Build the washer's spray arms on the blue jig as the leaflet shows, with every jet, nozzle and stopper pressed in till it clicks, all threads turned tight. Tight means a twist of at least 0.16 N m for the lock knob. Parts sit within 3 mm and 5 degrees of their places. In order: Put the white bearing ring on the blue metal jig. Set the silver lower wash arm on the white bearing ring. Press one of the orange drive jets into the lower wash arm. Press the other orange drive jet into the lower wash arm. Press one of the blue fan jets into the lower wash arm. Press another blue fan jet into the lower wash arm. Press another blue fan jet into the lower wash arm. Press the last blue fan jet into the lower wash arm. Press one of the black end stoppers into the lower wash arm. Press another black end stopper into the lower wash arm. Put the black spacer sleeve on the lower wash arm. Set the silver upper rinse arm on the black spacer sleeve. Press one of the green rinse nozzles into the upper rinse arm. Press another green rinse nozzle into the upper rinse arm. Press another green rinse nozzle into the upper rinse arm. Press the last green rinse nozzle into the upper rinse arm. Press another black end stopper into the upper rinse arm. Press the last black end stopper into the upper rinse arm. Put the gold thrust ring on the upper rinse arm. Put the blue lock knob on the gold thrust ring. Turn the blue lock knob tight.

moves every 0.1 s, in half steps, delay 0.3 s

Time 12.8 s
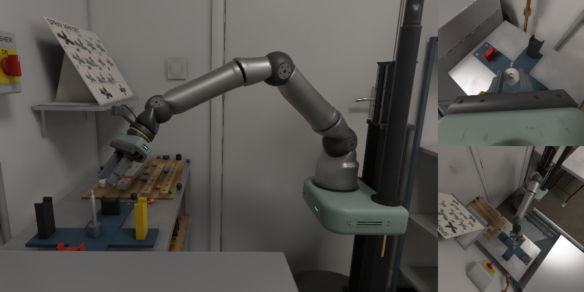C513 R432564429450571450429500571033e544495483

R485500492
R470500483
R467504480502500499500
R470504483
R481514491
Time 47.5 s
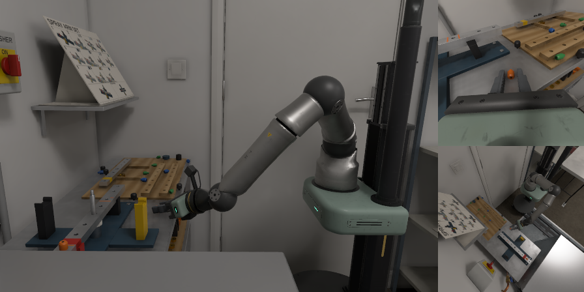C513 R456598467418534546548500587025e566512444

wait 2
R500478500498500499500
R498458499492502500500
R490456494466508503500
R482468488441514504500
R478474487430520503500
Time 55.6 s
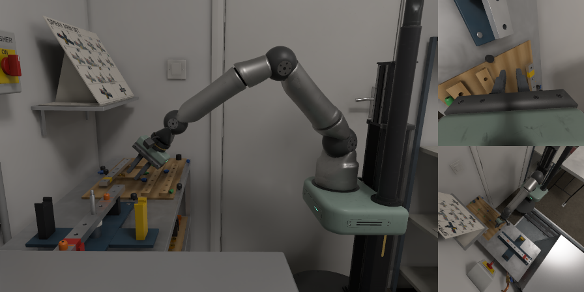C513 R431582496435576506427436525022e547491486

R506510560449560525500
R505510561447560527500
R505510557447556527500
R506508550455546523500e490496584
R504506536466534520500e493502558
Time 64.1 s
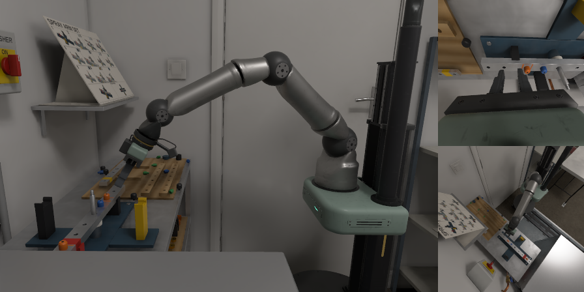C513 R431576459449586493514501401028e543495486

R522514610501498487500
R522516610501498487500
R522516610503498487500
R522516608503498487500
R522516608503498487500
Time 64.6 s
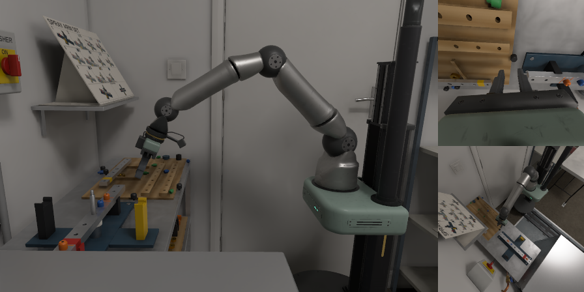C513 R438581492460592494516501401028e543489504

R522516610503498487500
R522516610503498487500
R522516608501498487500
R521516604501498487500
R519514590501500489500
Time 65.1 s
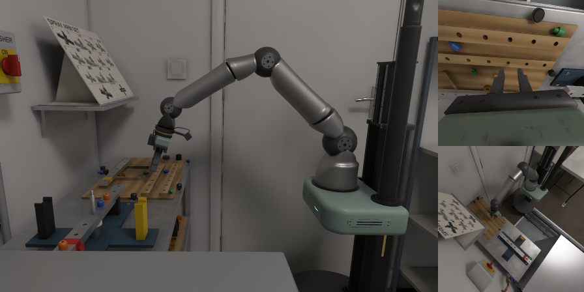C513 R444585523472596496518501402028e542489519

R515510575502500491500
R511508555502500493500
R506506538
R503502518
R502500506
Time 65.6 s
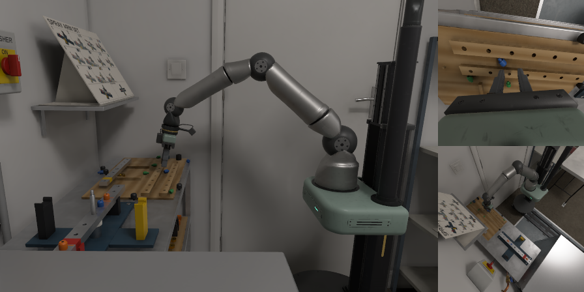C513 R449589548482598496519500402028e540493532

hold
hold
R500514500500496500500
R499528498499494498500
R499532498499494498500
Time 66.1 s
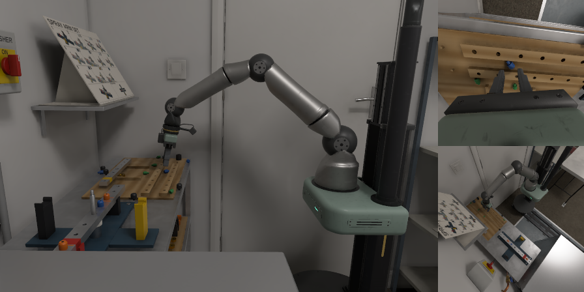C513 R449589551482598497519500402028e540494534

R500528500
R500522500
R500518500
R500510500
hold
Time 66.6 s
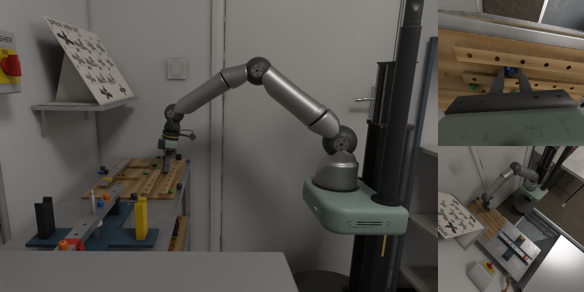C513 R449595551483599496523500403028e538496535

hold
R500500500500500500472
hold
hold
hold
hold
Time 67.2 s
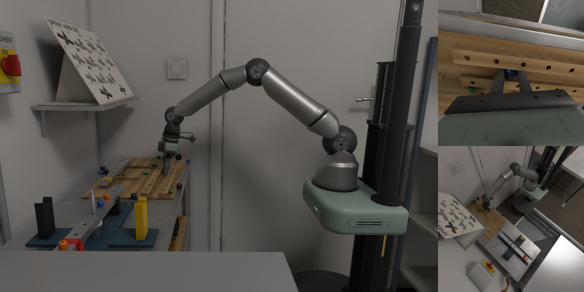C513 R449598551483599496523500403028e537497535

hold
R499478498
R500458492
R504462462500492500500
R505480428502486499500
R506490401502482499500
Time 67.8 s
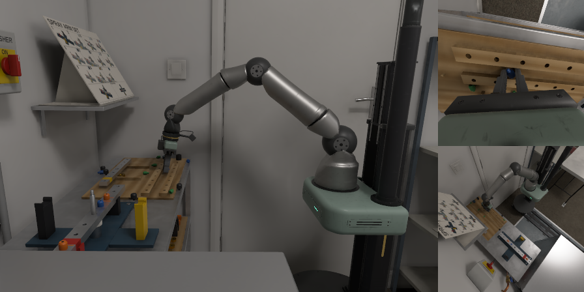C513 R449595550483598496523500403018e537497535

R508496388500480500500e507484450
R509500383499478498500e504488449
R508500381498478499500
R507502382498478501500
R509502383500478500500
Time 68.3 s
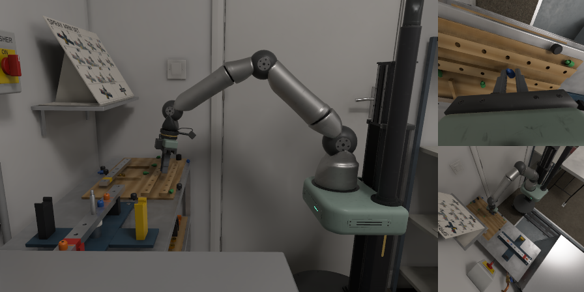C513 R451591527484599494538500407018e540491526

R508500381500478500500
R508500381498478501500
R507502384498478501500
R508502386498480501500
R507508398499482502500
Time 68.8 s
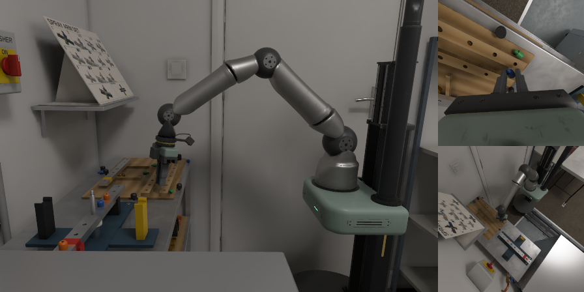C513 R454591494486599490557500418018e541490513

R506516417501484502500
R504528449500490500500
R500530479
R499520496
hold
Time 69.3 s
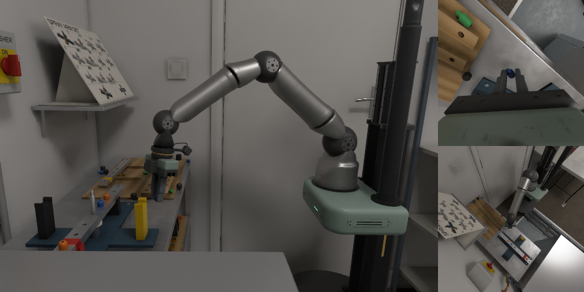C513 R456593467487598488570500429018e539493502

hold
R501500502
R500502500
R500506500
R500512500
R498514501
R498512501
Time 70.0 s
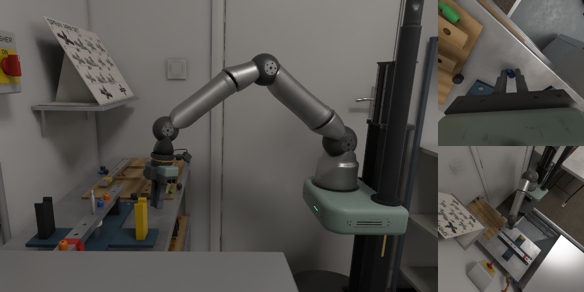C513 R456597465487598487570500429018e537496501

R500508500
hold
hold
R500502500500500500511
hold
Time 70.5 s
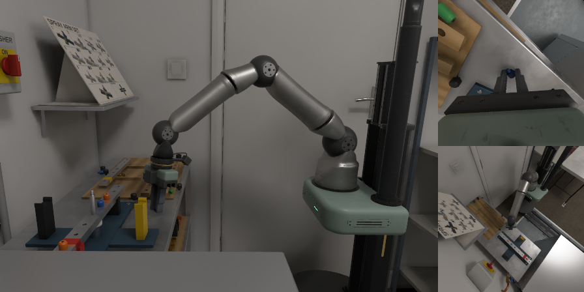C513 R456600465487598487570500429018e536497501

hold
hold
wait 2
R501482502
R501462502504498499497
R500460500519486493500
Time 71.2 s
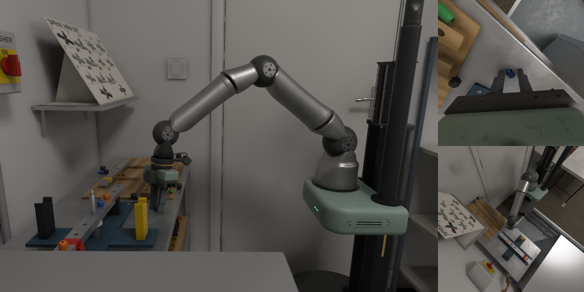C513 R456600465487598487570500429028e536497500

R499472498534474486500
R501482496542468480500
R501488498545466477500
R499496498544466473500
R499498498542468472500
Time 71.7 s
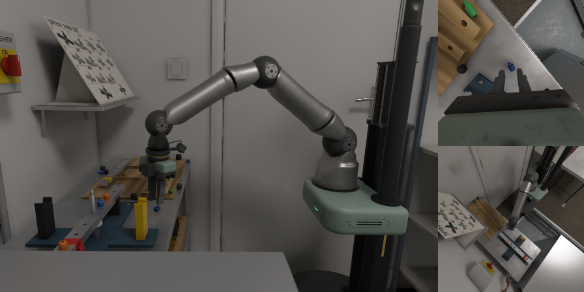C513 R456593465493600499577505437025e537498496

R499500498536474473500
R501500498527480478500
R502502499515488487500
hold
hold
